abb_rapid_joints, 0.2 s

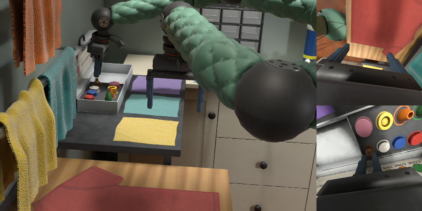R joints 97 49 -113 67 100 -69 17, 959 -527 93, 10 1 -99, 0 100 1, 17. L joints 99 50 -92 125 97 -90 -15, 620 160 252, 0 0 -100, 100 0 0, 110. Torso joints 679. Base. Camera 562 1331 708, 8 -93 -37, -99 -10 4
T_ROB_R: MoveAbsJ [97.0,48.8,-113.4,67.4,99.9,-69.0,16.8], vmax, fine, tool0;
T_ROB_R: g_MoveTo 16.9;
T_ROB_L: MoveAbsJ [99.3,50.1,-92.4,125.0,97.2,-90.3,-15.3], vmax, fine, tool0;
T_ROB_L: g_MoveTo 110.0;
Set_torso [679.2];
Set_base [0.0,0.0,0.0];

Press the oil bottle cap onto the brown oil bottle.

T_ROB_R: MoveAbsJ [96.9,48.7,-113.4,67.2,99.9,-68.9,16.7], vmax, fine, tool0;
T_ROB_R: g_MoveTo 0.0;
